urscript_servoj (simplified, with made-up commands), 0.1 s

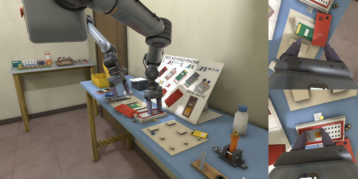R joints 68 -7 -111 53 -72 -11 65, 462 -7 965, -1 -17 -98, -100 3 0, 53. L joints 80 54 -125 121 -31 -26 -118, 355 186 1029, 20 -28 -94, -96 -23 -13, 80. Torso joints 671. Base. Camera -99 -756 1382, 47 83 -30, 86 -50 -2
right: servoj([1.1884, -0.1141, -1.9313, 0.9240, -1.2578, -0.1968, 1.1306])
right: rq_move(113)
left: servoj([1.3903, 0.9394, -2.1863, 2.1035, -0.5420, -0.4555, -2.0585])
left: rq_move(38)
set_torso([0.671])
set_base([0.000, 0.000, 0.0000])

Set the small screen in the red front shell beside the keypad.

right: servoj([1.1886, -0.1138, -1.9304, 0.9253, -1.2589, -0.1979, 1.1321])
right: rq_move(72)
set_base([0.000, 0.000, -0.0003])
